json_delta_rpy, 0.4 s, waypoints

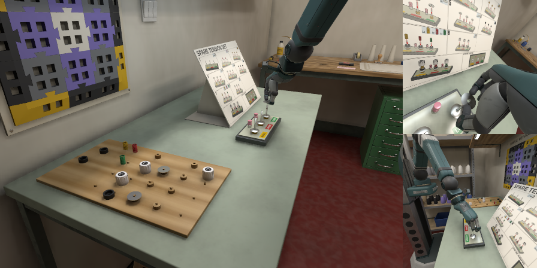R 411 -537 81, 15 5 -99, 33 -94 0, 14, tips 17 26 107, 17 66 108, 6 44 67. Base. Camera 316 395 375, 32 -85 -42, -93 -36 0

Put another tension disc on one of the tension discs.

{"arm": {"position": {"x": -1.3, "y": 0.5, "z": -27.9}, "grip": 0.12, "thumb": {"thumb_x": 0.1, "thumb_y": 0.5, "thumb_z": -1.0}, "index": {"index_x": 1.0, "index_y": -3.3, "index_z": -1.3}, "middle": {"middle_x": 0.0, "middle_y": 0.0, "middle_z": 0.2}}, "base": {"forward": -0.1, "left": 0.0, "turn_left": 0.0}}
